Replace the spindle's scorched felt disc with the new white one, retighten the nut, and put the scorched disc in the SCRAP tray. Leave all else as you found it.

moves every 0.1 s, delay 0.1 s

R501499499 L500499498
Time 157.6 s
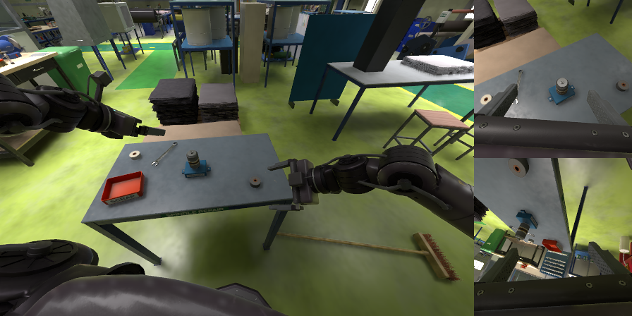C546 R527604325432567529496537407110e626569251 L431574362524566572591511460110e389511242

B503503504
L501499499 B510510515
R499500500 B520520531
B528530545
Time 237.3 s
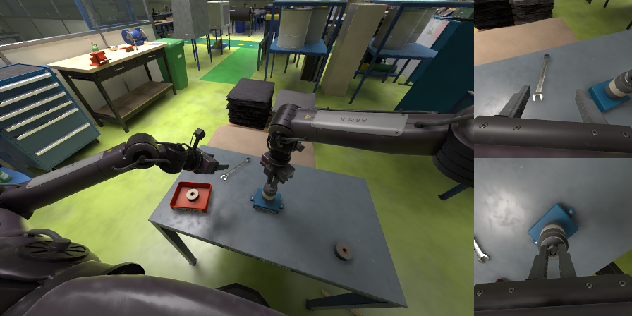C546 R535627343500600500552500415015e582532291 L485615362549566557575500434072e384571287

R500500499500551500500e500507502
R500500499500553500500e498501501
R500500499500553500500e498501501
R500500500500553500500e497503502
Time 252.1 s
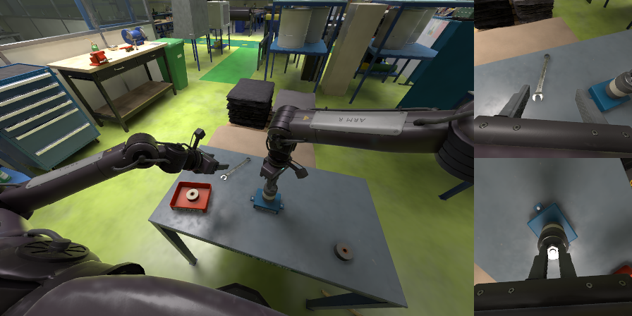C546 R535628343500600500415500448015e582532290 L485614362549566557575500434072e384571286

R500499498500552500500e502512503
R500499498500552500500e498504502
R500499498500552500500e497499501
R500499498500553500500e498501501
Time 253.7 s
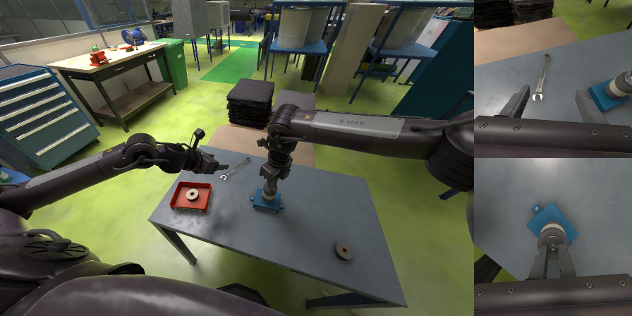C546 R535628343501600500589500546015e583536291 L485615362549566557575500434072e384571286

R499499500501532501500
hold
R500499500500502501500
hold
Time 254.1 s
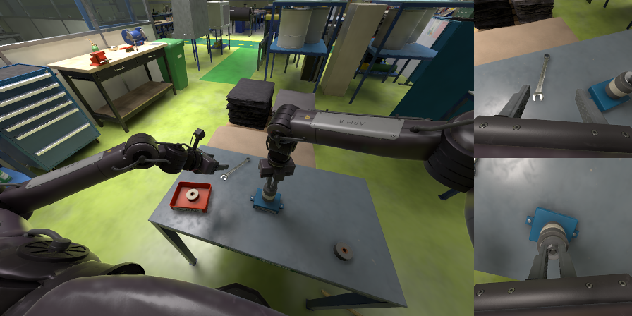C546 R535628343500600500600500509021e582535291 L485615362549566557575500434072e384571286

hold
hold
hold
hold
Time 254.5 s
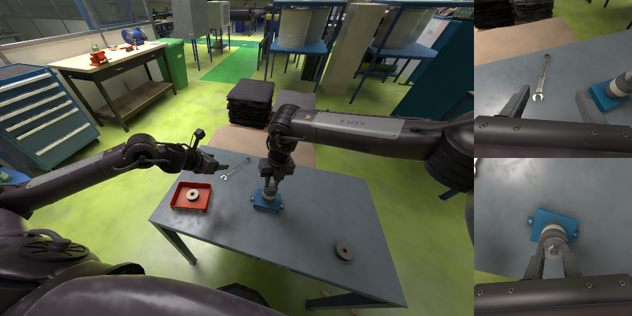C546 R535628343500600500600500509025e583535291 L485615362549566557575500434072e384571286

hold
R500500499501478500500e494492500
R500500498501455500500
R501499498500447500500
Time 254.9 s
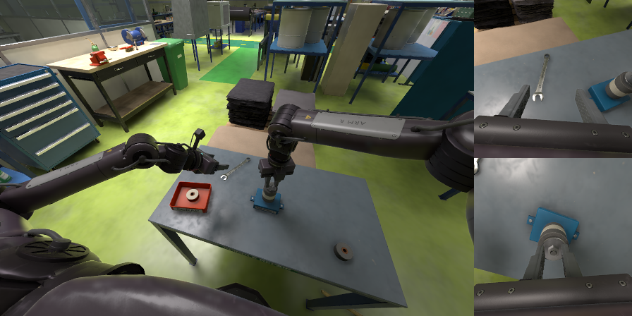C546 R535628343500600500595500532025e582532290 L485615362549566557575500434072e384571286

R501499498500448500500e489487499
R501499499500448500500
R501499499500447500500
R501499499500447500500
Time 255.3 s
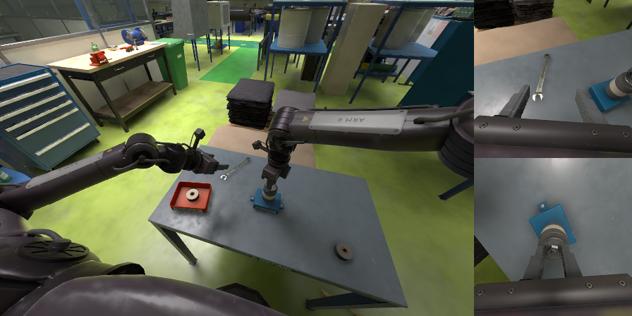C546 R535628343500600500543500590025e578526289 L485614362549566557575500434072e384571286

R501499498501447500500e487486498
R501499498501448500500e490489498
R501499498500448500500e494496500
R501500498500448500500e497501502
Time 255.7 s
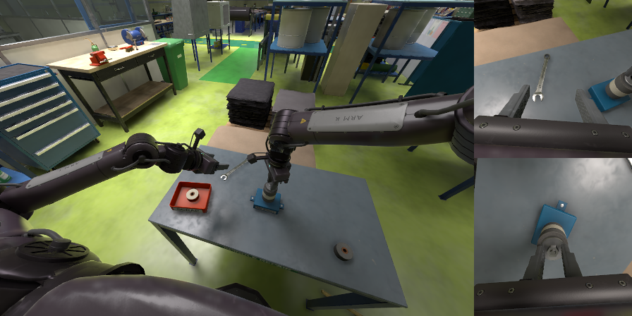C546 R535628343500600500464500593025e575521288 L485614362549566557575500434072e384571286

R501500499500447500500e499503502
R501500499500447500500e499504502
R500499499500447500500e498502501
R500499499500448500500e498501501
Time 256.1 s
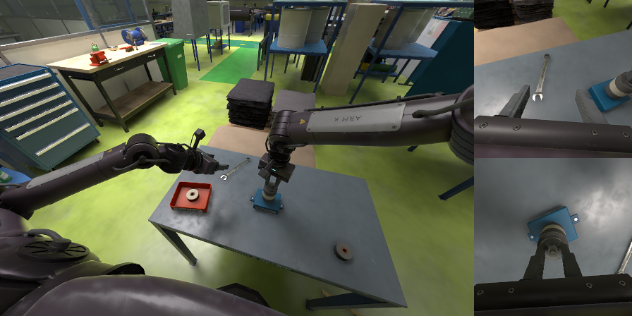C546 R535628343500600500408500539025e575522288 L485615362549566557575500434072e384571286

R501499498500448500500e499502501
R501499498500447500500
R501499499500447500500e497499500
R500499499500447500500e500503502
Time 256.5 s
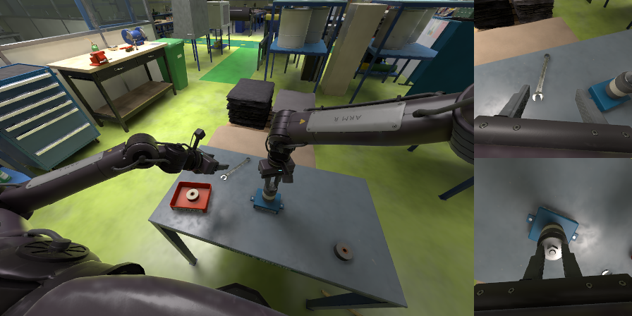C546 R535628343501600500408501461025e574521288 L485615362549566557575500434072e384571286

R501500498500447501500e501504502
R501499499500448501500e499501501
R501499499500448500500e497501501
R500499499500447500500e498502501
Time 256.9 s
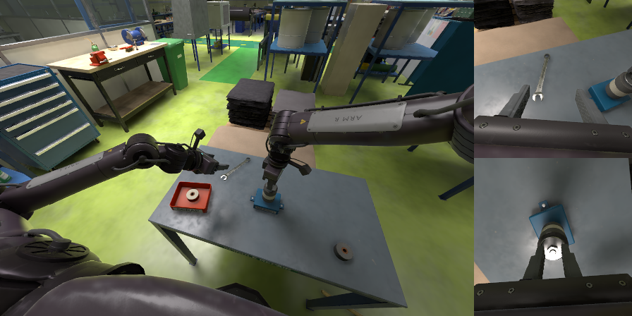C546 R535628343500600500464500407025e574521288 L485615362549566557575500434072e384571286

R500500498500447500500e499503501
R501499498500448500500e497500501
R501499499500451500485
R501499499500469500500
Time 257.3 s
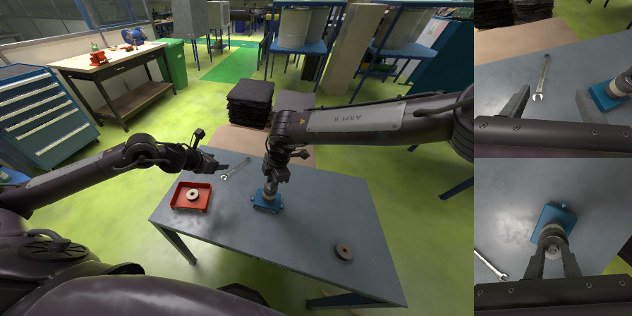C546 R535628343500600500542500409025e573520288 L485615362549566557575500434072e384571286

R501500498500489500500
hold
hold
hold
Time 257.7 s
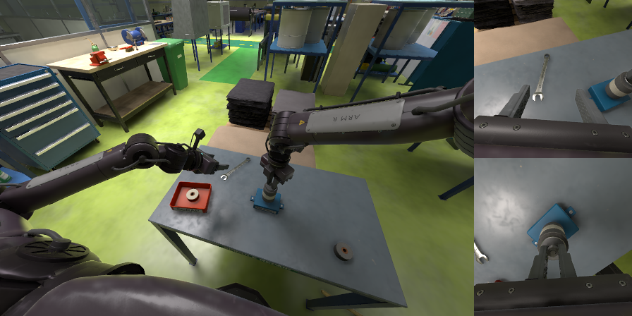C546 R535628343500600500558500419015e573519288 L485615362549566557575500434072e384571286

R500499499500500500494
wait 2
R500499499501522500500
R500500499501545500500
R500500499501552501500
R500500499501553501500
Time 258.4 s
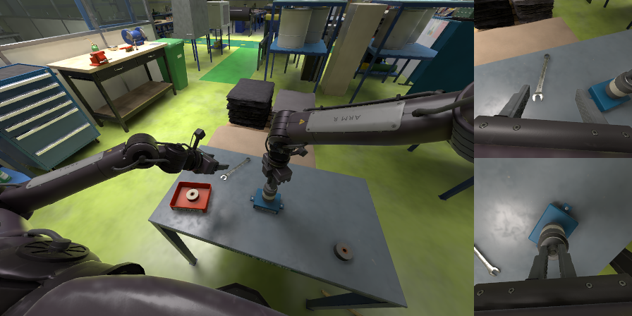C546 R535628343501600500519500402015e576523289 L485615362549566557575500434072e384571286

R500500499501553500500
R500499499501553500500
R500499499501553501500
R500499499501553501500
